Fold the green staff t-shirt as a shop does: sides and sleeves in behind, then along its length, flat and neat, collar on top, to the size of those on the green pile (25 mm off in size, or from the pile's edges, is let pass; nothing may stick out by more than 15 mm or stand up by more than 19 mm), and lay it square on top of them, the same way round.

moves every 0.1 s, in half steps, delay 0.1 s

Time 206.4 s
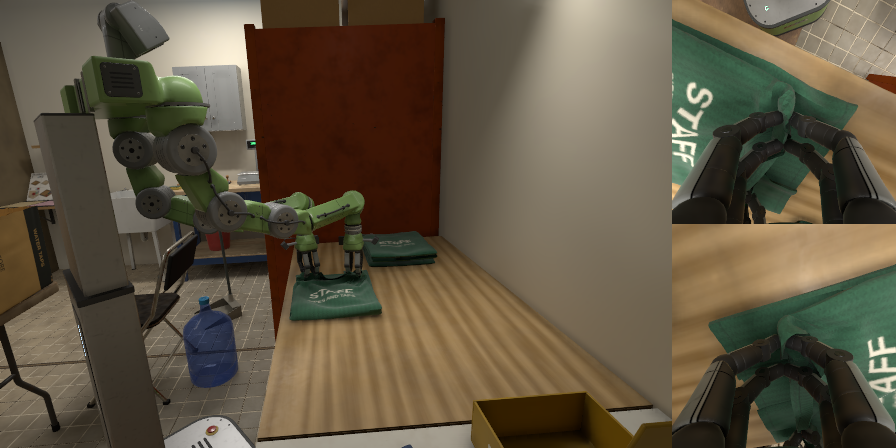C515 R509622545500600501479501402000t518491645i518507645m482504643r482495644e451558493 L468622545506600494458508591001t518509645i518492644m482492644r482507644e388564536

R508498491500498500500 L508498490 B501512496
R506498493 L506498491500498498500 B501511496
R506498493498498498500 L506498491 B500509496
R506498493 L504498491 B500508496
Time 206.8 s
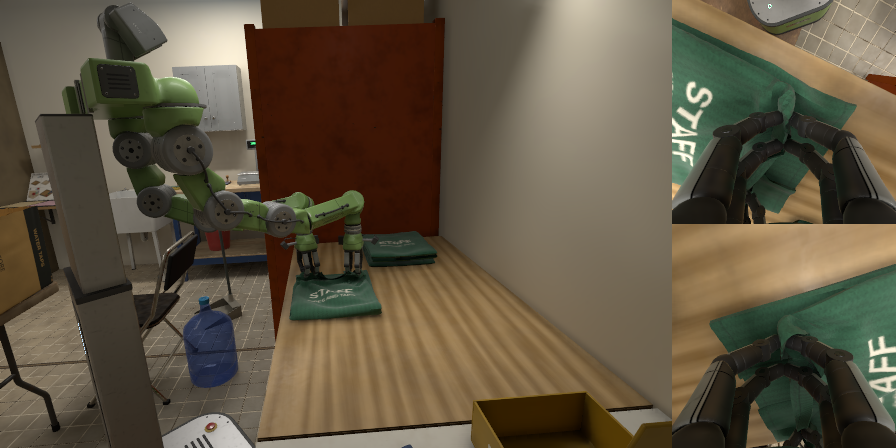C515 R509622545500600500479500402000t518491645i518507645m482504643r482495644e449558495 L468622545507600494458508591001t518509645i518492644m482492644r482507644e387563538

R506498493500498500500 L504500491 B501508497
R504498493 L504498493500498500500 B501508497
R503498497 L505498495 B500507498
R500498498 L503498497 B500505498
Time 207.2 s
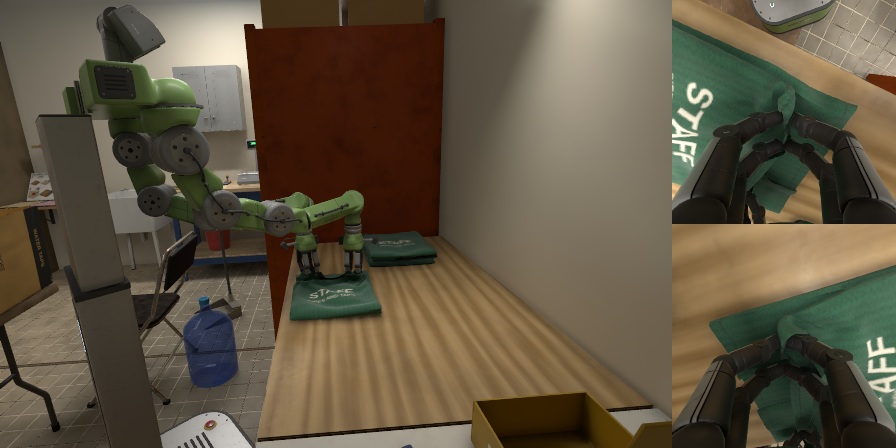C515 R509622546500600500479500402000t518491645i518507645m482504643r482495644e448558497 L468622545507600494458508591001t518509645i518492644m482492644r482507644e387562540

R501498496 L499498496 B500505498
R501498494500498500500 L499498496 B500504498
L501500496 B500503499
B501502499
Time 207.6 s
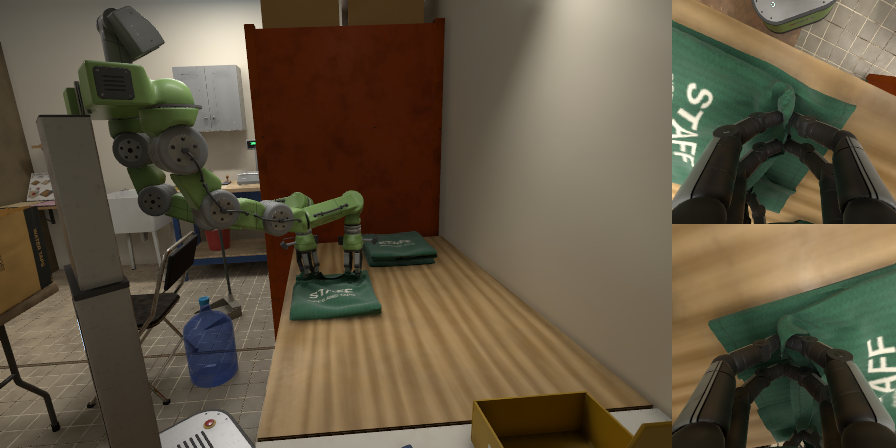C515 R509622545500600500479500402000t518491645i518507645m482504643r482495644e448557498 L468622545507600494459508591001t518509645i518492644m482492644r482507644e387562541

hold
R500498500
hold
hold
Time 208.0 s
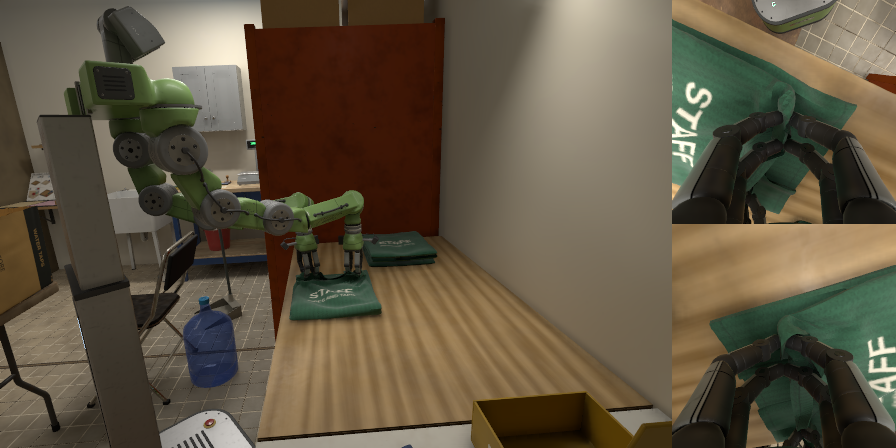C515 R509622546499600500479500402000t518491645i518507645m482504643r482495644e448557498 L468622545507600494459508591001t518509645i518492644m482492644r482507644e387562541

hold
R496498499
hold
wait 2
R498500502502500498500 L498500502
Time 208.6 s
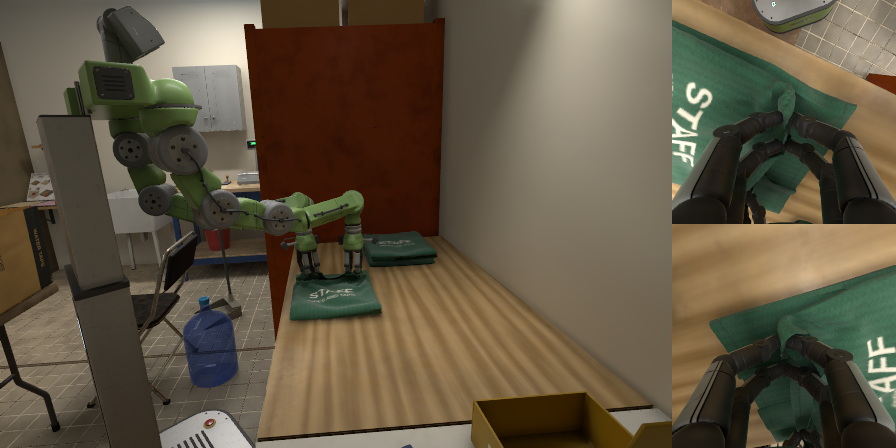C515 R509622545500600500479500402000t518491645i518507645m482504643r482495644e448557498 L468622545507600494459508591001t518509645i518492644m482492644r482507644e387562541

R498502502504500499500 L497504503502500500500
R496506501504500499500 L497506503
R498506502506500499500 L497506503502500502500
R497506503506500499500 L497504505502500502500
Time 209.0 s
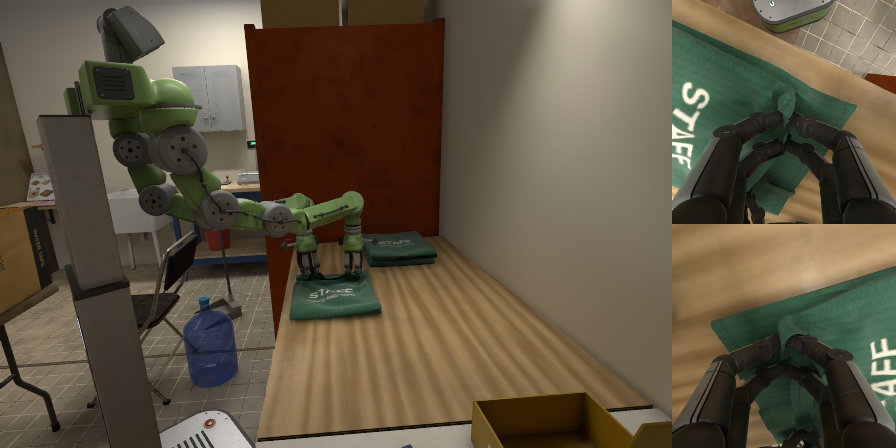C515 R509624546500600503479503402000t518491645i518507645m482504643r482495644e447559497 L468624546506600495459507591001t518509645i518492644m482492644r482507644e387562541

R499504504507500497500 L497506505502500502500
R497506503507500497500 L497508505502500502500
R497506503507500497500 L497506505
R497506503506500499500 L497504505502500500500
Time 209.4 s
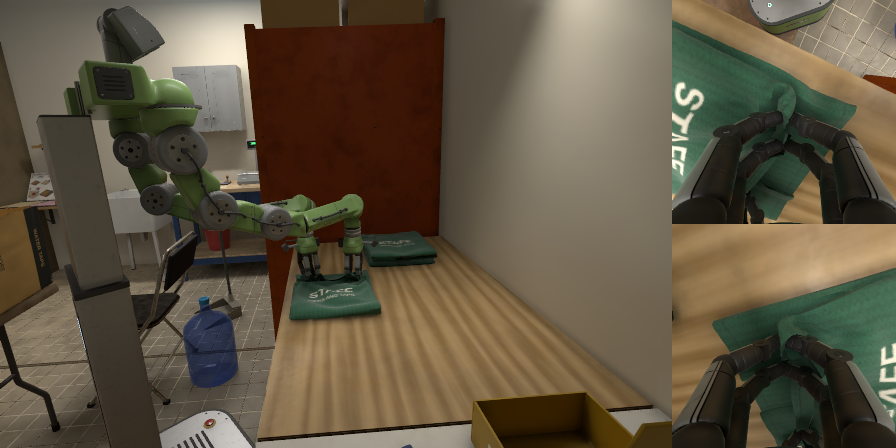C515 R509625547501600508479508403000t518491645i518507645m482504643r482495644e446561495 L468625547504600496459505591001t518509645i518492644m482492644r482507644e388562542

R497504503504500499500 L497504503
L498504502502500500500m500528483
Rt500515493i500478488m500481490r500520489 Lt501485493i500521490m500521489r500479489
R496500501502500500500t500503498i500494497m500497498r500504498 L496500501502500500500t500497499i500506499m500506498r500494498
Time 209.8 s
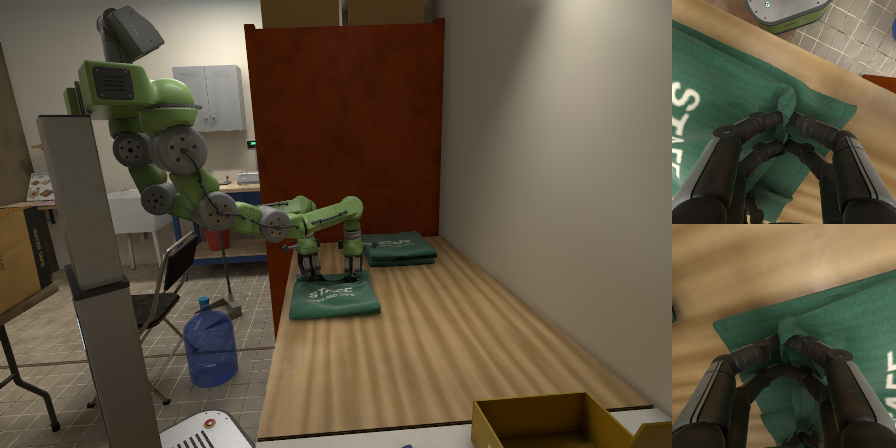C515 R509626547502599510479510403000t518491645i518507645m482504643r482495644e446562495 L468626547504600497459504591001t518509645i518492644m482492644r482507644e389562542

Rt500495502i500506502m500508503r500492503 Lt500504501i500495502m500495502r500505502
R498498500t500494502i500508502m500510503r500491503 L496500501502500500500t500506501i500492502m500492502r500509502
R498498500502500498500t500492502i500510502m500510502r500491502 L498500502502500502500t501506501i500490502m500490502r500510502
Rt500496501i500508502m500508502 L498498500503500503500t501505501i500491502m500493501r500507501
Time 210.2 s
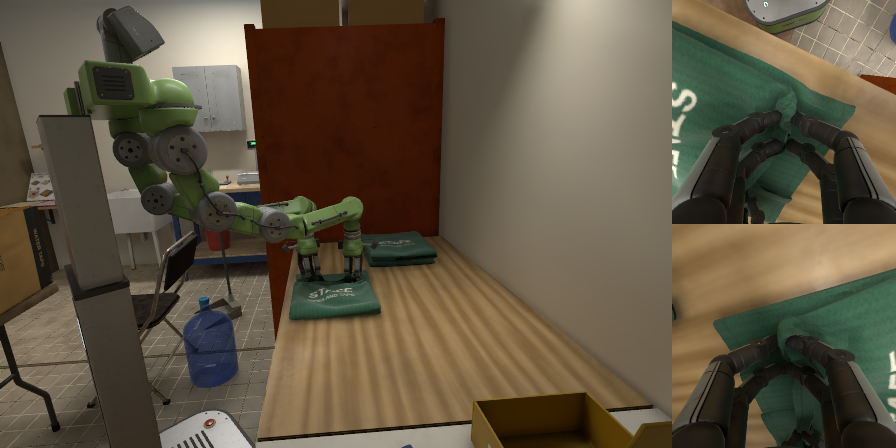C515 R509626548502599511479511403010t518486646i518512646m482511646r482488646e445562494 L468626548503600498459503591011t518514646i518487646m482487646r482513646e389562541

R498498500502500498500t500496500i500509501m500508501r500495500 Lt500504501i500492502r500504501
R498498502t500499500m500507501 L498498500504500501500t500503500i500492501m500497500r500503500
R496498501502500498500t500497499i500508500m500508500r500496500 L498498502503500503500i500496500
R498498502504500499500t500498500m500507500 L497498503503500503500i500500499m500497500r500502500
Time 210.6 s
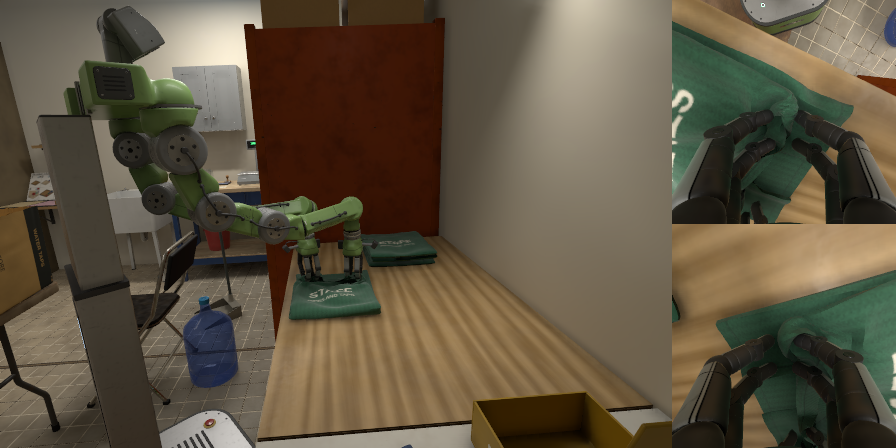C515 R509626548502599512479513403022t518482647i518520647m482519647r482483646e445563494 L468626548501600500459500591025t518519647i518478647m482482646r482518647e390561541

R498498502t500496500i500506500m500507500r500496500 L497498503503500503500t500502500i500501499m500497500r500503500
R498498502i500505499m500507500r500496500 L498498502t500503500i500500499m500497500r500503500
R497498503502500500500t500497500i500505500m500506500r500496500 L500496502504500501500t500503500i500499500m500496500r500504500
R497498503504498499500t500497500i500505500m500505500r500496500 L497496503504502501500m500497500
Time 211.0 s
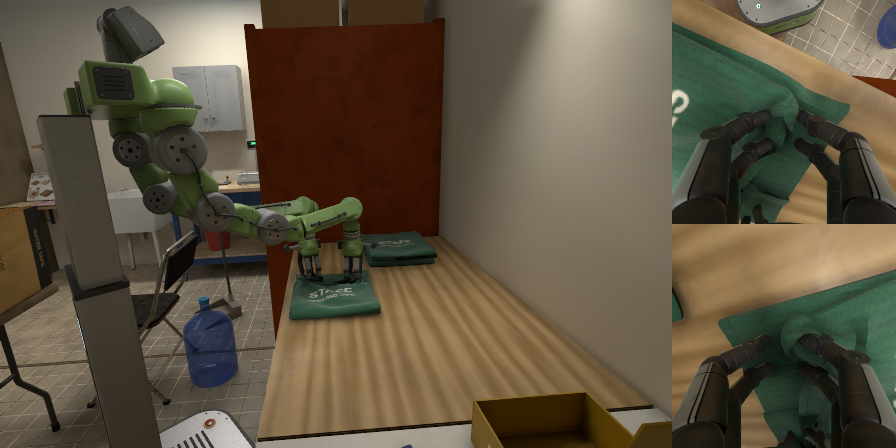C515 R509626548503599514479514403031t518478647i518526646m482526646r482479646e445563494 L468626548499600502459498591028t519522647i518478646m482479646r482521647e391560541

R497496503504498499500t500497500 L497494505503504503500t500503500i500498500m500497500r500503500
R497492505504496499500t500497500i500504500m500503500r500497500 L497492505503506503500i500497500m500497500
R498490508504496499500m500501500 L497490505504508501500t500503500i500497500m500497500r500503500
R498488508504496499500t500497500m500502500r500497500 L495488505504508501500t500502500
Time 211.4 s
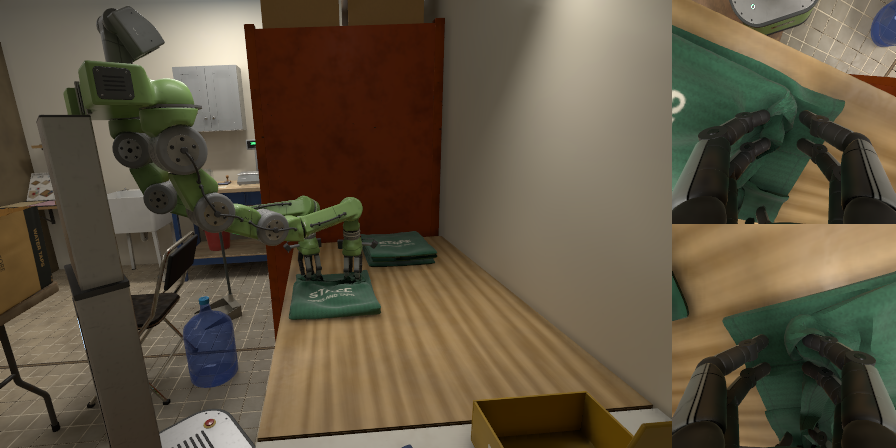C515 R509625550503598517482517403039t518475647i518530646m482530646r482475647e444563493 L468625549498600505462494592033t519525647i518475646m482476646r482524647e392560540

R498484508504496499500m500501500 L495486505504508501500t500503500i500497500m500497500r500503500
R496484507504494499500t500497500i500501500m500500501r500497500 L497484505504508501500
R497484505i500499500m500498500 L495484505504508501500t500503500i500497500m500497500r500503500
R499482506504496501500t500497500m500499500r500497500 L495482505504508501500
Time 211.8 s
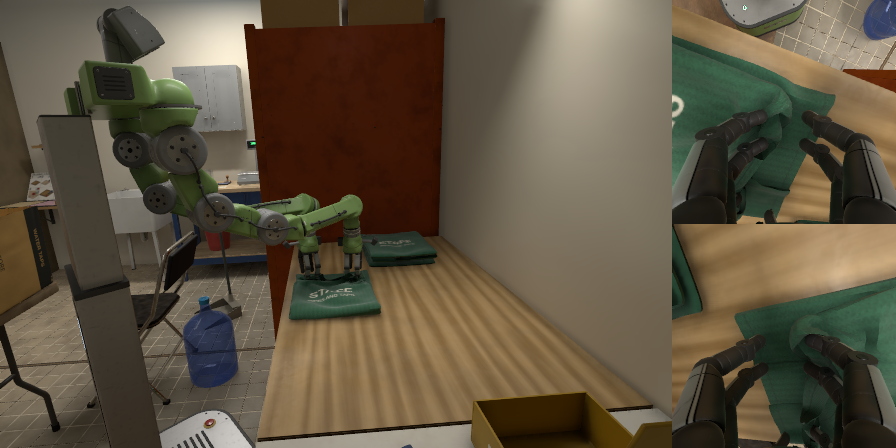C515 R509622551503598520485520403043t518472647i518531646m482531647r482472647e445563493 L468622551498600508467491594039t519528647i518473647m482473646r482527647e391559540

R499482506504494499500t500498500i500499500 L497482503502508500500t500502500i500497500m500497500r500503500
R500482502504494499500t500498500i500501500m500502500r500497500 L498482502502508500500t500502500
R498482500502494498500 L496484499504508501500t500502500i500497500m500498500r500502500
R498482500502494500500t500498500i500502500m500503500r500497500 L494484499504510501500t500502500m500498500r500502500
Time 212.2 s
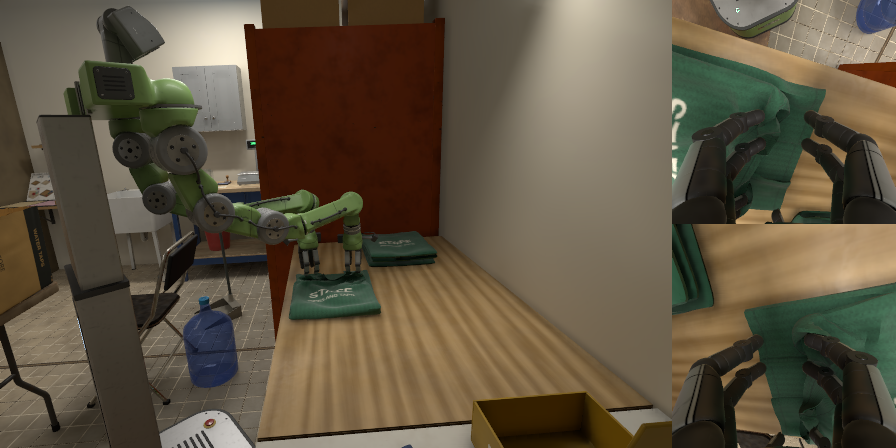C515 R509618552502597523489523403046t518469647i518531646m482531647r482469647e445562493 L467618551498599511474489596045t519530647i518470647m482470646r482530647e391559540

R498482500502494500500t500498500m500502500r500498500 L496482499502510500500t500502500i500498500m500498500r500502500
R500480500502494500500t500497500i500502500m500502500r500498500 L496482499502510500500t500502500i500498500m500497500r500503500
R498480498502492500500i500502500m500502500r500498500 L496482499502510502500t500502500i500498500
R498480498502492500500t500498500i500503500m500502500r500498500 L497480497502512502500t500502500i500498500m500498500r500502500
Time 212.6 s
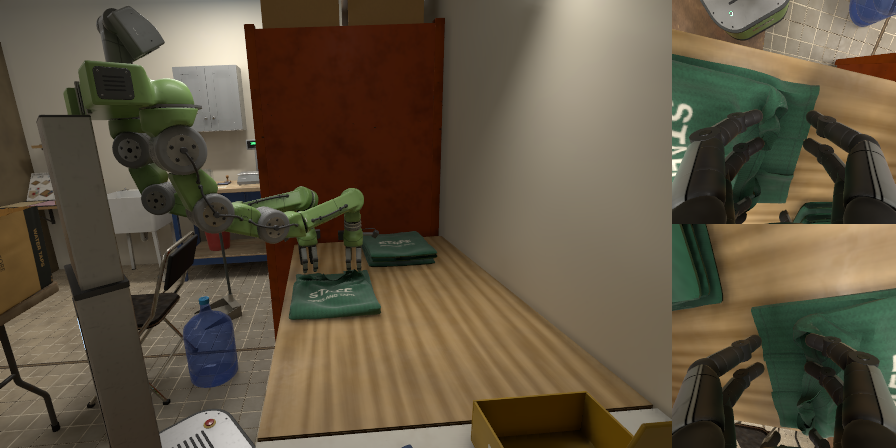C515 R510615552501597524493524403049t518467647i518533646m482533647r482467647e446561493 L467616551498599512480487597049t519532647i518468647m482468646r482532647e391558539

R498480498502494498500t500498500m500502500r500498500 L497478497502510500500t500502500i500498500m500498500r500502500
R498480498502494498500t500498500i500502500m500502500r500498500 L497480497502510500500t500502500i500497500m500498500r500502500
R498484498 L497484497502508500500t500502500m500498500r500502500
R498486498500496500500 L497486497500506500500
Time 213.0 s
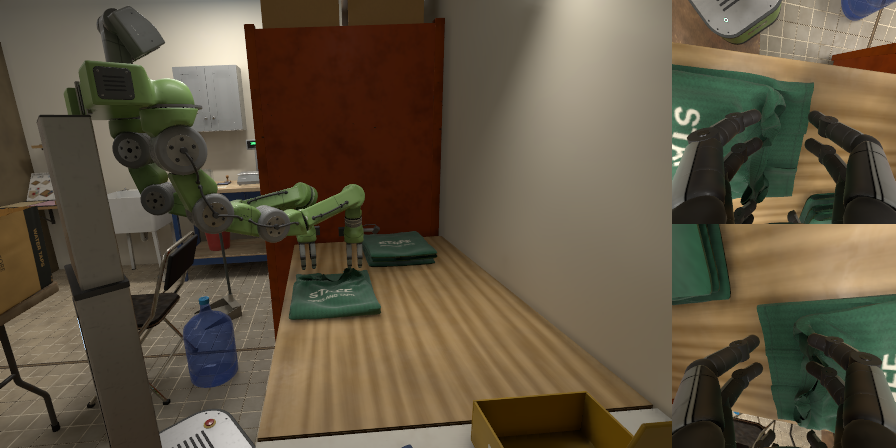C515 R510612552501597526498526403054t518465647i518535646m482535647r482465647e446560492 L467612551498599514488486598053t519535647i518465647m482466646r482534647e391557539

R497490497 L497492497500504500500
R498492498500498500500 L496494499
hold
hold
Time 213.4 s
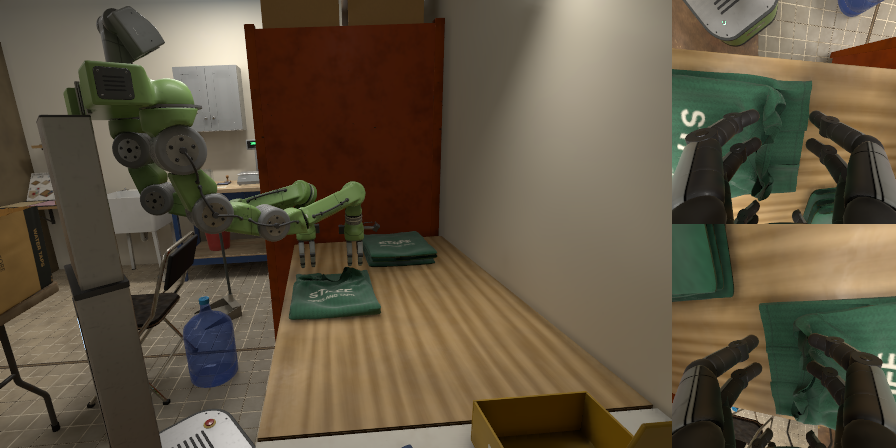C515 R510610551500597526500526403054t518465647i518535646m482535647r482465646e446559492 L467610550499599514490486598055t519535647i518464647m482465646r482535647e390557538

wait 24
R496498499 L498498500
Rt500501500i500499500m500498500r500502500 L500498498t500499500i500501500r500499500
R499498496500502500500m500499500r500501500 L501500494500498500500m500501500
R499500494t500502500i500498500m500498500r500502500 L502500490500496500500t500497500i500503500m500503500r500497500
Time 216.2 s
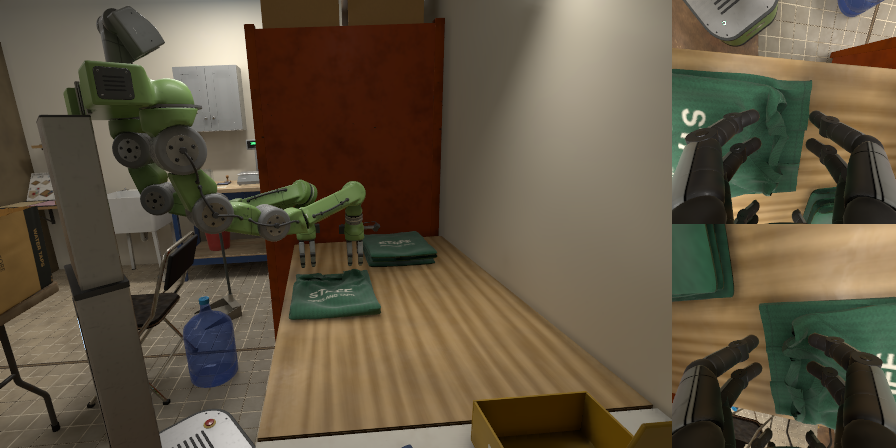C515 R510610551500597526499526403054t518465647i518535646m482534647r482466647e446560492 L467610550498599514490486598054t519535647i518465647m482465646r482535647e391556538

R500500490500502500500t500504499i500495499m500495499r500505499 L505500487498494498500t500497499i500504499m500504499r500495499
R500500490500504500500t500502500i500498500m500498500r500502500 L506502483498494498500t500492498i500512498m500512498r500488498
R501500488502504500500t500503500i500496500m500496500r500504500 L506504481498492500500t500497500i500504500m500503500r500497500
R501502488502504500500t500507499i500491499m500490499r500509499 L508504481498492500500t500495499i500507499m500507499r500493499
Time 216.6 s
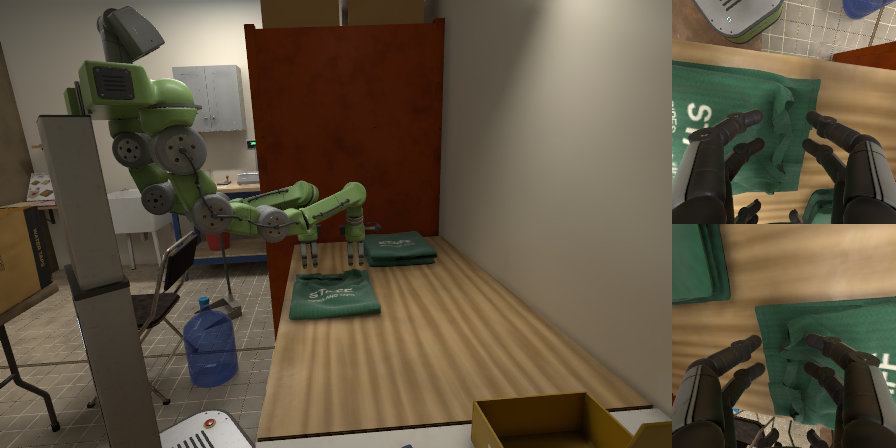C515 R511611549500596526497526404048t518468646i518532646m482531646r482468646e446560491 L469611546498599513485487598040t519529645i518473645m482473645r482527646e393555537

R501500486500506500500t500501500i500499500m500499500r500501500 L510504482496492499500t500500501i500500501m500499501r500501501
R503500486t500505499i500493499m500492499r500508499 L508508481496490499500t500498500i500503500m500503500r500497500
R503500488500504500500t500500501i500501501m500502501r500499501 L508508483498490498500t500491498i500513497m500513497r500486497
R501502488500504500500t500502501i500499501m500499501r500501501 L505508485498490498500t500497501i500503501m500503501r500496501
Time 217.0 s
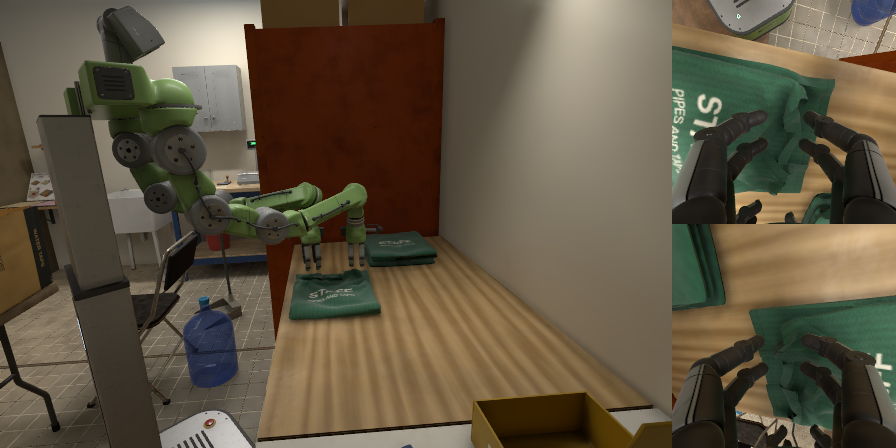C515 R512611546501596527494527404037t518473646i518526646m482525646r482475646e446561489 L471613543498599511478488597034t519526646i518476645m482476645r482524646e395554536

R501502486500506498500t500501500i500498500m500498500r500502500 L505508487498492498500t500497501i500502501m500502501r500499501
R501502486500506498500t500506499i500491498m500491498r500509498 L505508487498492500500t500500501i500500501m500500501r500500501
R501500488500504500500t500502500i500498500m500498500r500502500 L503512488496492499500t500490497i500514496m500514496r500486495
R501500486500504500500t500506499i500493499m500493499r500507499 L502512490496490499500t500496500i500504500m500504500r500496500
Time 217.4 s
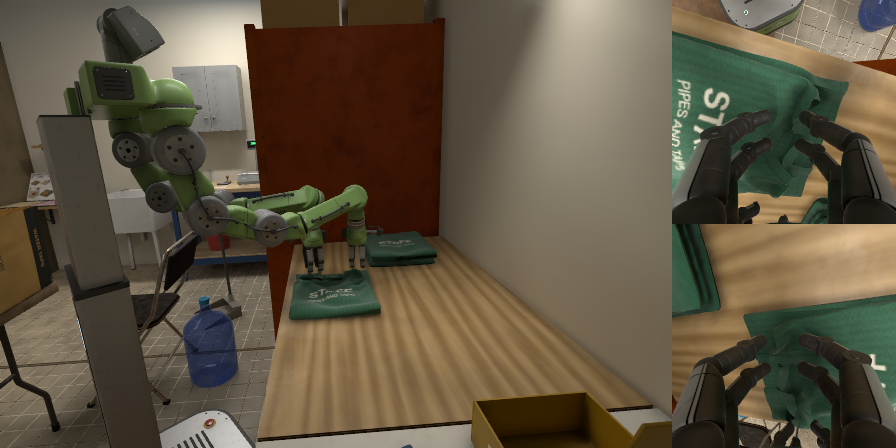C515 R513612543502596527490527404029t518476646i518521645m482521645r482479645e445562487 L473615539497600510472490596024t519521646i518481645m482481645r482518645e397553535

R501500486500504500500t500500501i500501501m500502501r500498501 L503510495498490498500t500497501
R503500486500506500500t500503499i500497499m500496499r500504499 L501510494498490498500t500499502i500498503m500499503r500502503
R503500488t500506498i500491497m500491497r500509497 L499512496498492500500t500497500i500500501
R500500490500504500500t500500501i500501500m500500501r500500501 L498512498498492500500t500496498i500506498m500506498r500494498
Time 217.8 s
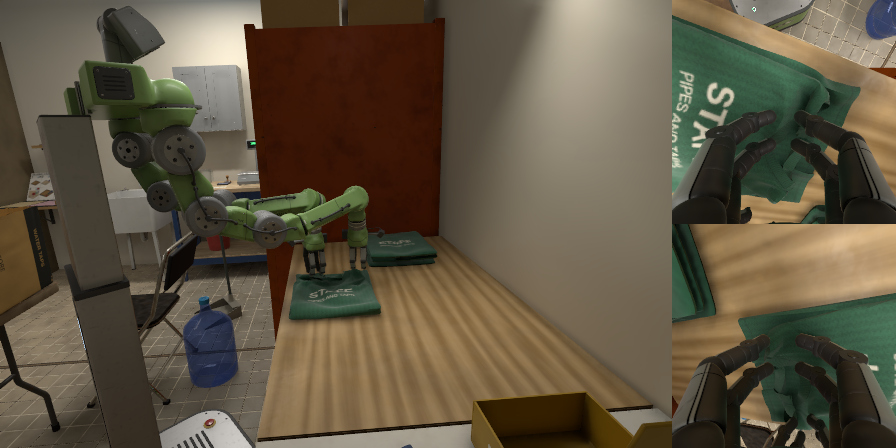C515 R514612540503596527487527405023t518479645i518519645m482518645r482482645e445563486 L474618538497600508466492593017t519517647i518484647m482484647r482516647e398553535

R500500492t500502500i500497500m500497500r500503500 L498514500t500498500i500501500m500501500r500499500
R499500494502502498500t500498501i500504502m500505502r500495502 L498514500t500497499i500506498m500506498r500494498
R499498496500502498500i500502502 L498516502t500493498i500510496m500510496r500490496
R499498496500502500500 L496518501t500500501i500498501m500498501r500502501
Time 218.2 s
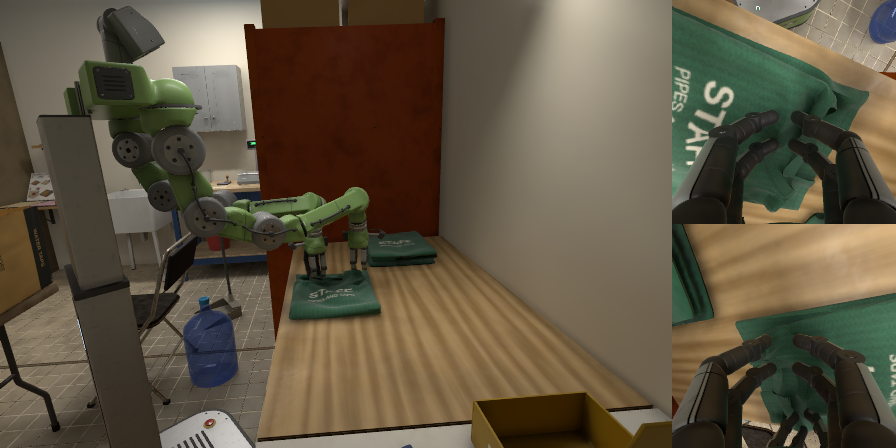C515 R514613539504596527485528405023t518480646i518519646m482518646r482481646e444564485 L474621538497600508463492593007t519513645i518490645m482490645r482510645e398554535

Rt500500501 L496520501i500495502
L498520500
L498520500
L498516500t500501500
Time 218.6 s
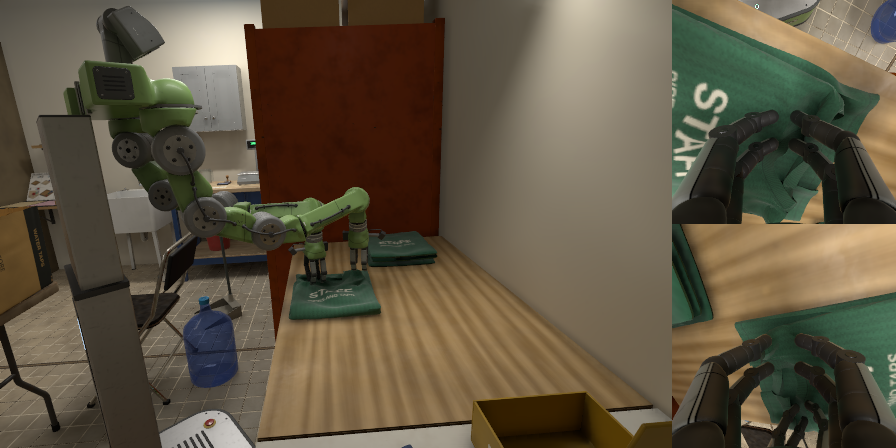C515 R514613539504596527485528405024t518480647i518520647m482520646r482480646e444564485 L474626538497600508463492593013t519514647i518485646m482485647r482514647e398555535

L496514499
L496510499
L496508501
Lt500503500i500497500m500497500r500503500
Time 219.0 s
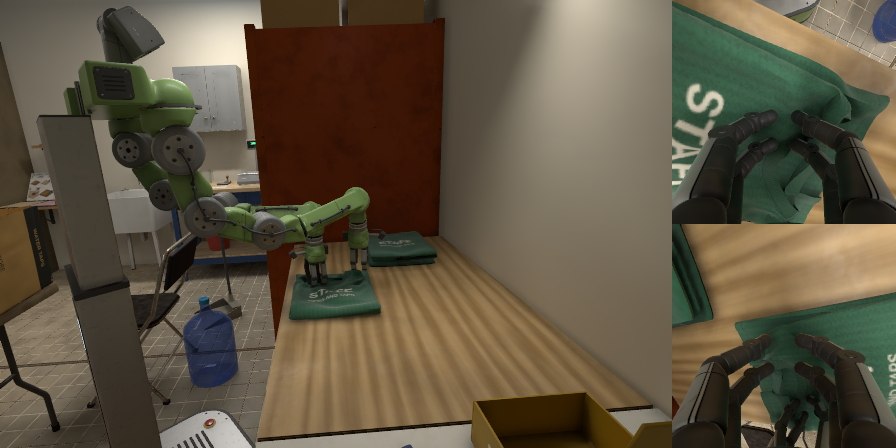C515 R514613539504596527485528405024t518480647i518520647m482520646r482480646e444564485 L474628538497600508464492593013t519515647i518485646m482485647r482514647e399556535

L495502503498500500500
L495502505t500503500i500496501m500496500r500504500
L494502507498500500500t500505500i500494501m500494500r500506500
L492502507498500498500i500493501m500494500r500506500
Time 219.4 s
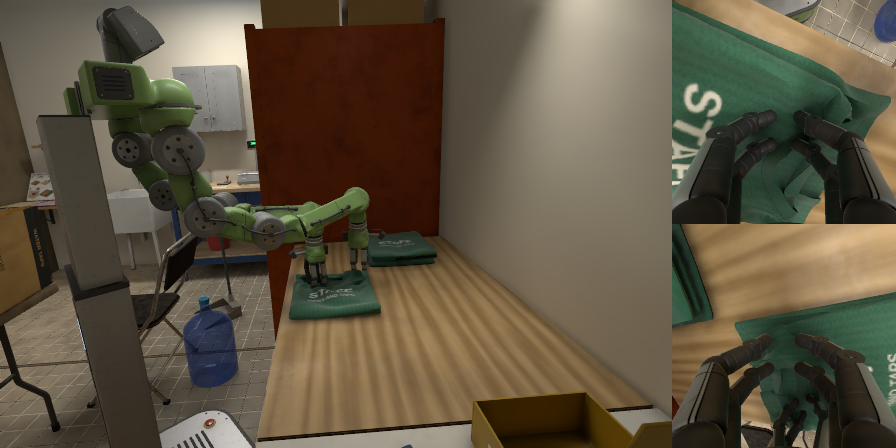C515 R514613539504596527485528405024t518480647i518520647m482520646r482480646e444564485 L474628539498600506463493593019t519518646i518483646m482483646r482517646e398556536

L492502507498500498500t500507500i500491500m500491500r500508500
L493502505498500500500t500506500i500492500r500507500
L493502505t500508500i500490501m500490501r500509500
L495502505498500500500t500507500i500489501m500490501r500508500
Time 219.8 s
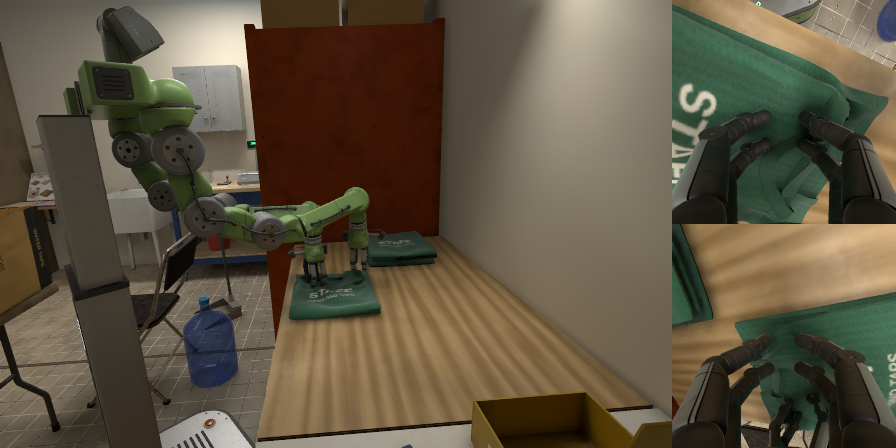C515 R514613539504596527485528405024t518480647i518520647m482520646r482480646e444564485 L473628540499600505463495593032t519525646i518477646m482476646r482525646e397557537

L495502505t500507500i500489501m500490501r500508500
L493502505t500508500i500488501m500489501r500506500
L492502507i500489501r500503501
L492502507t500508501i500488501m500491501
